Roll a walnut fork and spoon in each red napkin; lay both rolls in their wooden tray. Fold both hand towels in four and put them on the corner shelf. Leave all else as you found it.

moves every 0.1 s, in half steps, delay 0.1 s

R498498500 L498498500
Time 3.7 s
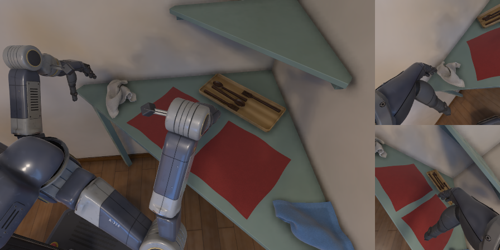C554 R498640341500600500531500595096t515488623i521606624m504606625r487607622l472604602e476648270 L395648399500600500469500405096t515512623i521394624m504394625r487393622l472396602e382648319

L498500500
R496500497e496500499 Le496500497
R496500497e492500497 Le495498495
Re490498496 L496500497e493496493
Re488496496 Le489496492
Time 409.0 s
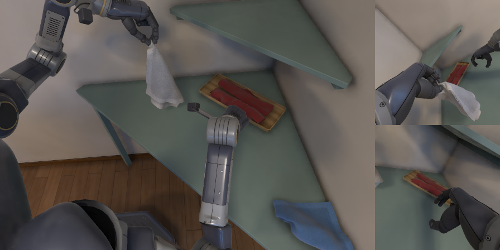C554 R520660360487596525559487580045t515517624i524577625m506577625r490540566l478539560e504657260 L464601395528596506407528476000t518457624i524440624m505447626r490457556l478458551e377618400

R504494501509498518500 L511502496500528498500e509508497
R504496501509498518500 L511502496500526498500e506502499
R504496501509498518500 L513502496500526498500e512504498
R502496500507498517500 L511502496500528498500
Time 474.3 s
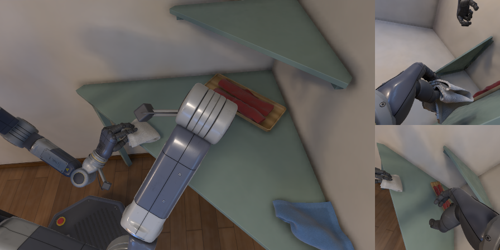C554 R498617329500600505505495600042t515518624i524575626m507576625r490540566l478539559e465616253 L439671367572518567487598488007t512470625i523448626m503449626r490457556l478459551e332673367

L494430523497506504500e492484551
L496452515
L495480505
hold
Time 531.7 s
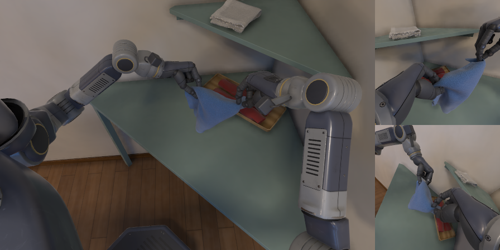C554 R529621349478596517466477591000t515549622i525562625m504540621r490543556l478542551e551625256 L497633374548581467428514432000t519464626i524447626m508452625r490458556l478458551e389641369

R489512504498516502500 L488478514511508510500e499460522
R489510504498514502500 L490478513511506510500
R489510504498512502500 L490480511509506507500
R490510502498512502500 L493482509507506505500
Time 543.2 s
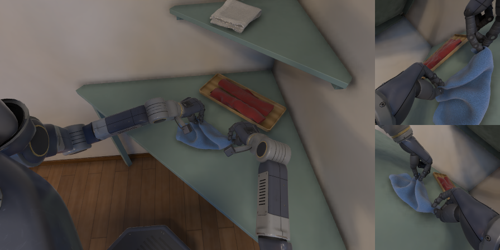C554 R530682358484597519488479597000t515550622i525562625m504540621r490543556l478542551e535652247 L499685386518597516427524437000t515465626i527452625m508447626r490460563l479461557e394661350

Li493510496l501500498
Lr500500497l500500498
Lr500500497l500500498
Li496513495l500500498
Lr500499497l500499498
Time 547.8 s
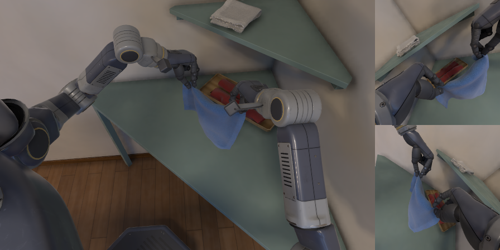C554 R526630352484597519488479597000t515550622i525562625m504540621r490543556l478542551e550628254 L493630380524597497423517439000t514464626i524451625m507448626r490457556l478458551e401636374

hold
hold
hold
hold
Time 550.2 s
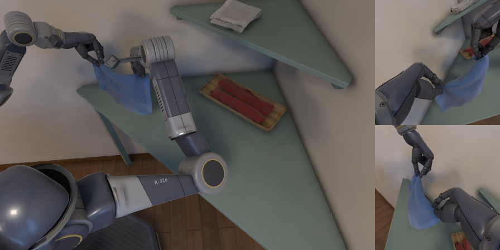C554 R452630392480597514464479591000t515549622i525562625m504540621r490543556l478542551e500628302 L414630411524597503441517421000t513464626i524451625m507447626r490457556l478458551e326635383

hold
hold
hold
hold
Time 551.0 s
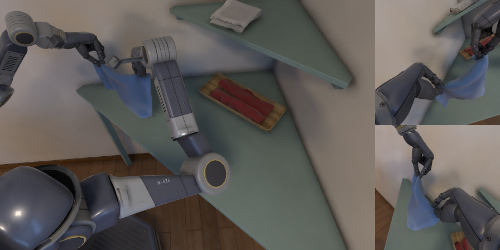C554 R452630392480597514464479591000t515549622i525562625m504540621r490543556l478542551e500628303 L414630411524597503441517421000t513464626i524451625m507447626r490457556l478458551e326636382

hold
hold
hold
hold
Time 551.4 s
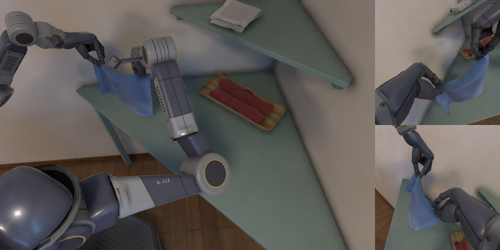C554 R452630392480597514464479591000t515549622i525562625m504540621r490543556l478542551e500628303 L414630411524597503441517421000t513464626i524451625m507447626r490457556l478458551e326636382

hold
hold
hold
hold
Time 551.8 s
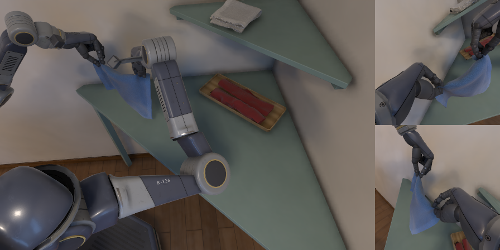C554 R452630392480597514464479591000t515549622i525562625m504540621r490543556l478542551e500628303 L414630411524597503441517421000t513464626i524451625m507447626r490457556l478458551e326636382

hold
hold
hold
hold
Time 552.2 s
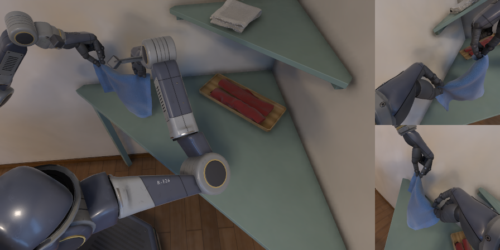C554 R452630392480597514464479591000t515549622i525562625m504540621r490543556l478542551e500628303 L414630411524597503441517421000t513464626i524451625m507447626r490457556l478458551e326636382

hold
hold
hold
hold
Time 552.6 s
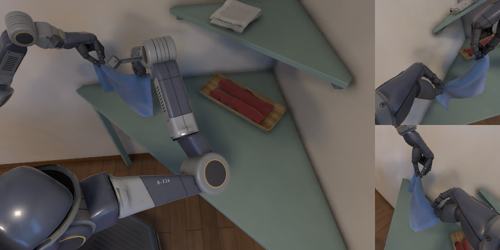C554 R452630392480597514464479591000t515549622i525562625m504540621r490543556l478542551e500628303 L414630411524597503441517421000t513464626i524451625m507447626r490457556l478458551e326636382

hold
hold
hold
hold
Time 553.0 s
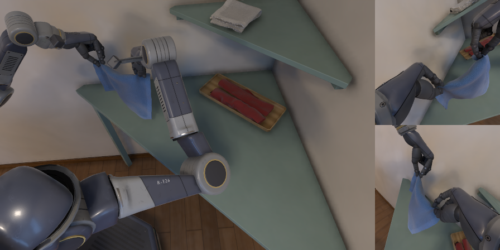C554 R452630392480597514464479591000t515549622i525562625m504540621r490543556l478542551e500628303 L414630411524597503441517421000t513464626i524451625m507447626r490457556l478458551e326636382

hold
hold
hold
hold
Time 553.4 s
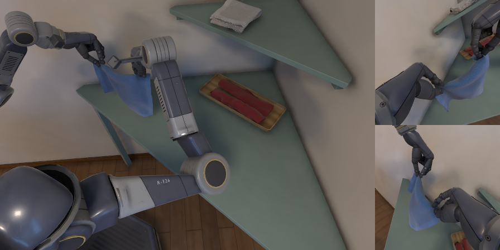C554 R452630392480597514464479591000t515549622i525562625m504540621r490543556l478542551e500628303 L414630411524597503441517421000t513464626i524451625m507447626r490457556l478458551e326636382

hold
hold
hold
hold
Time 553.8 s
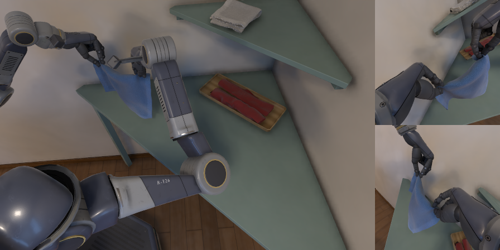C554 R452630392480597514464479591000t515549622i525562625m504540621r490543556l478542551e500628303 L414630411524597503441517421000t513464626i524451625m507447626r490457556l478458551e326636382

hold
R497502481500502500500 L500502488500504500500
R495508465500504500500 L502508476500508500500
R496510459498504500500 L502510472500510502500
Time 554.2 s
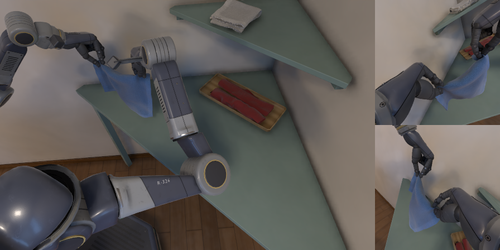C554 R452630391480597514465479591000t515549622i525562625m504540621r490543556l478542551e500629302 L414630410524597503440517422000t513464626i524451625m507447626r490457556l478458551e326636382

R498510459498504500500 L502510472498510502500
R496512461498504500500 L502510472498510502500
R496512461498504500500 L502510474498510500500
R496512461498504500500 L502512474500510500500
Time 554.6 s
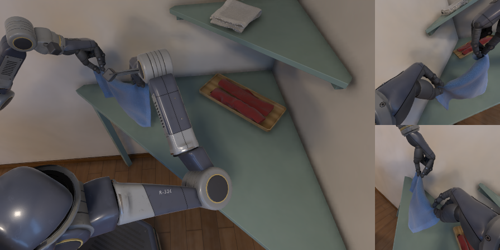C554 R451632383480597514467480592000t515549622i525562625m504540621r490543556l478542551e501633295 L414632405523597500435516426000t513464626i524451625m507448626r490457556l478458551e326638381

R496512459498504500500 L503512470500508500500
R495512455498504500500e501514466 L503512468500508502500
R495512453498504500500e502514462 L503514468498510502500
R497514455498504500500 L503514468498510500500
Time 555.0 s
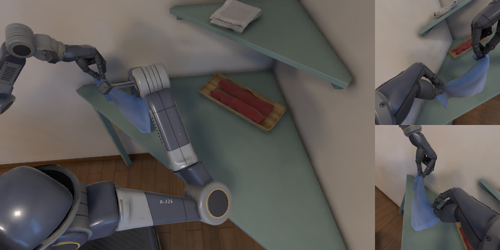C554 R450635373481597513471481594000t515549622i525562625m504540621r490543556l478542551e501637288 L415635399523597498429515431000t514464626i524451625m507448626r490457556l478458551e325641379

R496514459498504500500 L503514468500510500500
R496514463498504500500 L502514472500510500500
R495514467500504500500 L502514476500508500500
R498514475500504500500 L501514484500508502500
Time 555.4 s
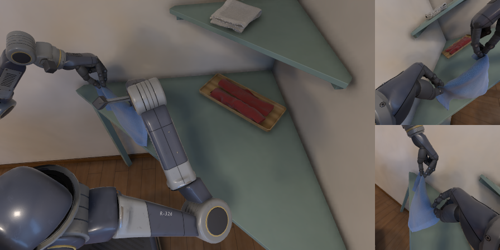C554 R450639364481597513474482595000t515549622i525562625m504540621r490543556l478542551e500641281 L416639392522597496424515437000t514464626i524451625m507448626r490457556l478458551e325644376

R499512484498504500500 L502512490500508502500
R504510499498504498500 L504512501498506500500
R509512509500504498500 L509512509
R515510519500504500500 L517512521500500500500e505496507
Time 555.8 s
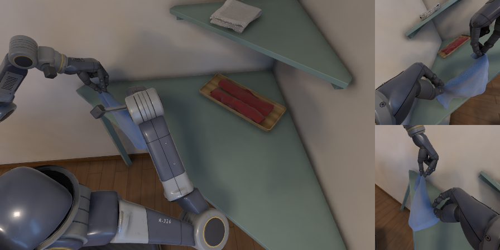C554 R450642361482598513477483596000t515549622i525562625m504540621r490543556l478542551e498644277 L417642390521598494421514441000t514464626i524451625m507448626r490457556l478458551e325646375

R524508526500506500500 L524510526
R528510531 L526510530
R528512531500504500500 L528512531
R526516528500504500500e499500504 L526518528
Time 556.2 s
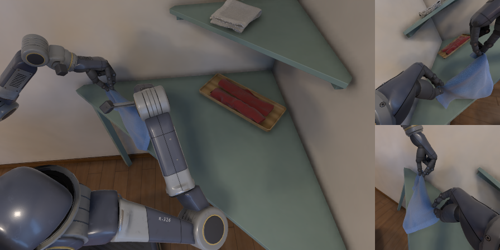C554 R455644367483598514480483596000t515549622i525562625m504540621r490543556l478542551e498645278 L422645396521598494421513441000t514464626i524451625m507448626r490457556l478458551e327645377

R524520528502504502500e498502500 L524522526
R524526526 L524528528
R526530528500502502500 L526532528
R526534530 L526536528
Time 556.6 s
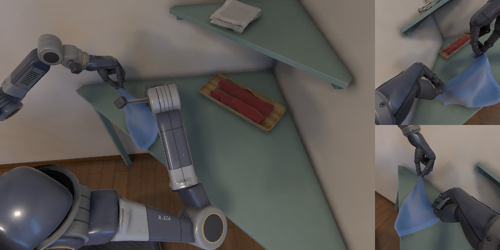C554 R460648373482597514483482597000t515550622i525562625m504540621r490543556l478542551e497645279 L427649402521598494421513441000t514464626i524451625m507448626r490457556l478458551e331645377

R526536528500502502500 L526538528
R524536526 L524538528
R524536526502502502500 L522536526
R522536526 L522536526e512500502
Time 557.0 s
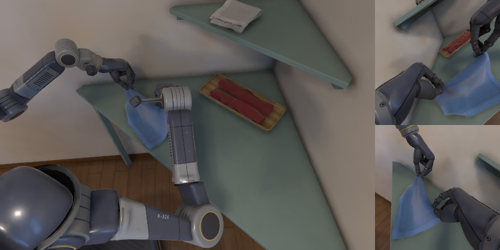C554 R467657380480597514484483597000t515550622i525562625m504540621r490543556l478542551e495647280 L434658409521598494421513441000t514464626i524451625m507448626r490457556l478458551e334647377

R521534523500500502500 L523536524
R521532523 L521536523
R521534523500500502500 L519536521
R519534521 L519536521
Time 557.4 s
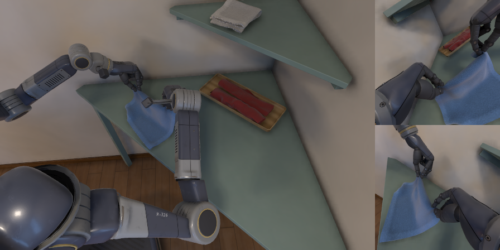C554 R472665386479597514485483597000t515550622i525562625m504540621r490543556l478542551e494649282 L439667415521598494421513441000t514464626i524451625m507448626r490457556l478458551e338647377

R519536521 L519538519
R517536521502500502500e498500512 L519540519
R516534517 L518538517
R511520510 L509522509
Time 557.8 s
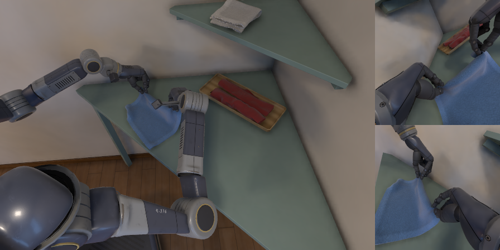C554 R476673391477596514485483597000t515550622i525562625m504540621r490543556l478542551e493650284 L443675420521598494421513441000t514464626i524451625m507448626r490457556l478458551e342647377

R502504502500500500500
hold
R498498498
hold
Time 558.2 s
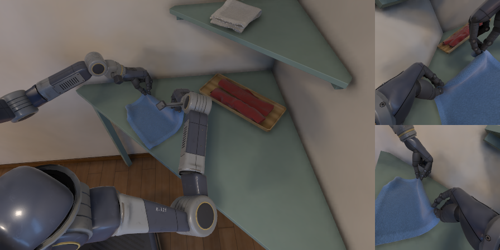C554 R478676393477596514485482597000t515550622i525562625m504540621r490543556l478542551e492650285 L445678421521598494421514441000t514464626i524451625m507448626r490457556l478458551e343648377

hold
hold
hold
L500510500
L504522503
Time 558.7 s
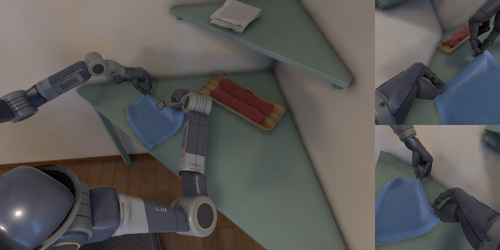C554 R478676393477596514485482597000t515550622i525562625m504540621r490543556l478542551e492650285 L445679421521598494421514441000t514464626i524451625m507448626r490457556l478458551e343648377

L504528503
L502526502i496511495
L500514500t503483494i498504499m499503497r500501502l500501501
Lt502501498i500489501m499489499r500501503l501501503
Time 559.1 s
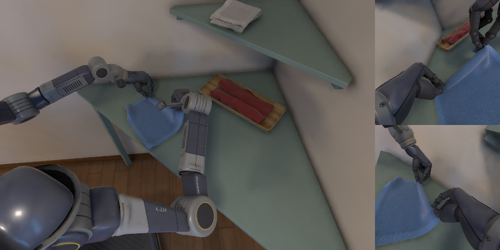C554 R478676393477596514485482597000t515550622i525562625m504540621r490543556l478542551e492650285 L445685422521598494421513441000t514464626i524451625m507448626r490457556l478458551e344649375

Lt501514499i500480501m499481500r500502508l501502507
Lt501517499i501478499m499481500r500501505l500502505
Lt500516500i499483499m500486500l500501503
Lt500507500m500495500r500500502l500500502
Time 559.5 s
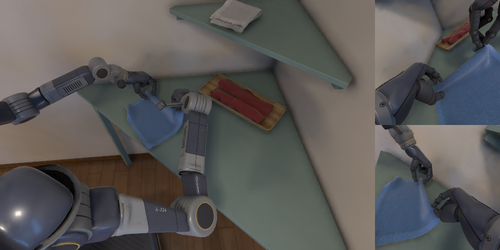C554 R478676393477596514485482597000t515550622i525562625m504540621r490543556l478542551e492650285 L446685422521598494421514441031t515477625i525431626m506429625r490459562l478461556e344649375

Lt500501500i499498500
Lr500500502
Lr500500502l500500502
L498496498
R498498498500498502500 L498476490502496502500r500501501e497490508
R500498500500496502500 L495454481503492505500
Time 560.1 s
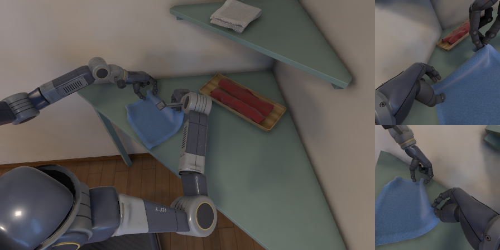C554 R478676393477596514485482597000t515550622i525562625m504540621r490543556l478542551e492650285 L446684422521598494421514441038t515480624i524427625m506426625r490459565l478461559e344649375

R500498500500496502500 L494450473503490507500l501500500
R500500498500496502500 L494456471503490507500
R500500498500496502500 L497466467503490507500
R500498500499496504500 L500478464503490507500
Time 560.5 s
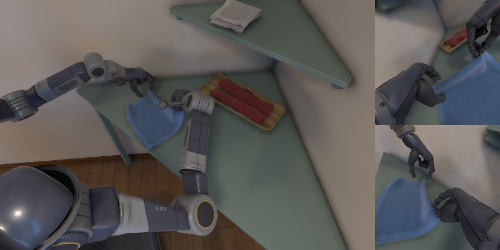C554 R478676393475596512482483597000t515550622i525562625m504540621r490543556l478542551e493649286 L445675417517598498424512436038t515480624i524427625m506426625r490460566l479461560e344647377

R500498500499496504500 L501490458501486506500
R498500498500494502500 L503500454501482506500
R498500498500494502500 L504504448501480506500
R500498500500496502500 L507504442501480506500e527504496
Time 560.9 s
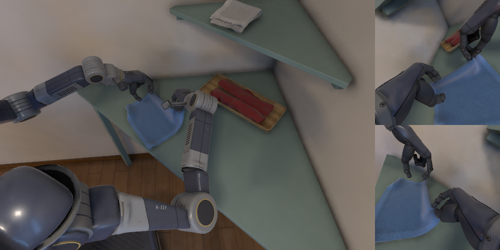C554 R478676393472595511480483596000t515550622i525562625m504540621r490543556l478542551e493649287 L445672410514599500430510429038t515480624i524427625m506426625r490460566l479461560e346649376

R500500500500496502500 L508506438499480508500
R500500500500496502500 L510508437499480508500
R500498498500496502500 L510510437501480506500
R500498498500496502500 L510512439501480506500
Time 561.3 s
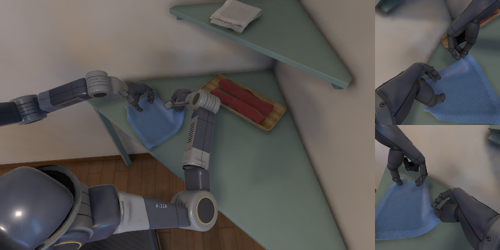C554 R478677393470595510476483596000t515550622i525562625m504540621r490543556l478542551e493648288 L446674397508600502442507419038t515480624i524427625m506426625r490460566l479461560e353650374

R498500500497494504500 L511512441501480508500
R498500500 L511514445499480508500
R500500500500496502500 L512516447497484504500
R500500500500496502500 L510520449498486502500e533500485
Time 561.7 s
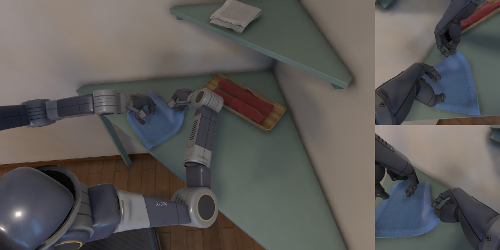C554 R478677393467594507473483595000t515550622i525562625m504540621r490543556l478542551e493647290 L449677383502600504456504410038t515480624i524427625m506426625r490460566l479461560e362651371

R498500500500496502500 L510522451498488502500
R498498500500494502500 L511524455498488502500
R500498500500494502500 L508528465498488502500
R500500500500496502500 L506526477496490501500
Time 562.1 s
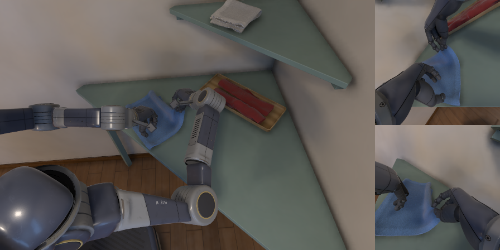C554 R479677393466594506471483594000t515550622i525563625m504540621r490543556l478542551e493646291 L452681374500600502464502407038t515480624i524427625m506426625r490460566l479461560e369652367

R498500498500496502500 L502524488498494500500
R498500498499496504500 L499522496
R498498500499496504500 L496522497
R498498500500496502500 L498520500
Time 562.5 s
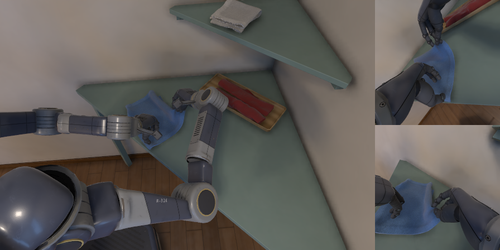C554 R479677393463593505467482593000t515550622i525563625m504540621r490543556l478542551e493646292 L453688369500600501470501404038t515480624i524427625m506426625r490460566l479461560e371654364

L498512500
hold
hold
hold
hold
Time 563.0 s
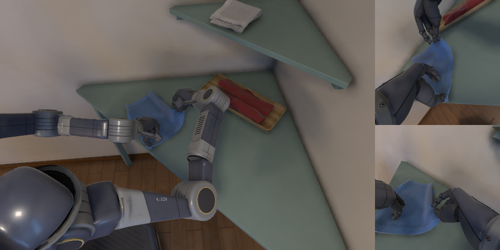C554 R479677393462592504466482592000t515550622i525563625m504540621r490543556l478542551e493646293 L453691369500600501470501405038t515480624i524427625m506426625r490460566l479461560e370655363

R496498499
hold
R496498499
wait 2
L498502500
L496510499
L496514497502500498500
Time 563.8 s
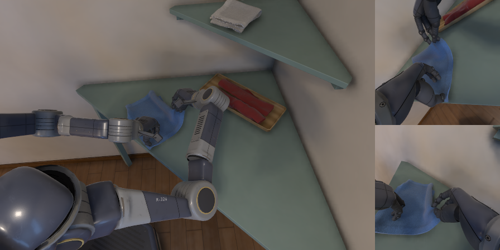C554 R479677393462592504466482592000t515550622i525563625m504540621r490543556l478542551e493646293 L453691369500600501470501405038t515480624i524427625m506426625r490460566l479461560e370655363

L498514500
L498514500
L496512497
L496510497
